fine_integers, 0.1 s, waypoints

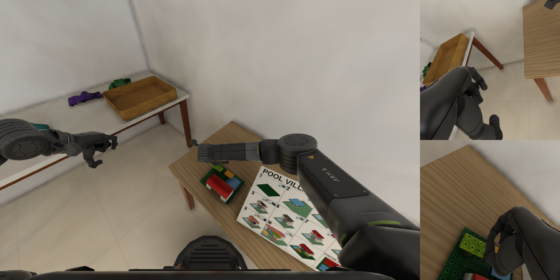R 493 -44 94, 0 0 -100, 72 -69 0, 0, tips 17 41 106, 19 51 107, 7 44 63, -10 41 56, -22 42 51. L 376 374 312, 0 0 -100, -97 26 0, 32, tips 15 -15 108, 16 -80 109, 7 -44 74, -10 -40 66, -22 -39 59. Base. Head 0 47. Camera 72 3 729, 68 0 -73, 0 -100 0
49301,-4442,9356,-28895,-12326,67,0,1725,4064,10567,1935,5118,10684,673,4365,6288,-959,4108,5599,-2188,4181,5078,37610,37400,31248,-19166,24880,-6,3218,1539,-1460,10800,1566,-7971,10913,655,-4385,7370,-972,-4002,6587,-2158,-3858,5921,0,0,0,2,8197

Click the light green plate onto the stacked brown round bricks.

49185,-4754,5544,-28811,-12237,85,0,1733,4152,10403,1934,5116,10614,674,4387,6612,-974,4224,5869,-2096,4104,5333,37592,37423,31221,-19250,24836,-13,3233,1537,-1454,10802,1551,-8069,10927,656,-4386,7380,-979,-4102,6535,-2064,-3856,5769,-21,21,1,67,8167
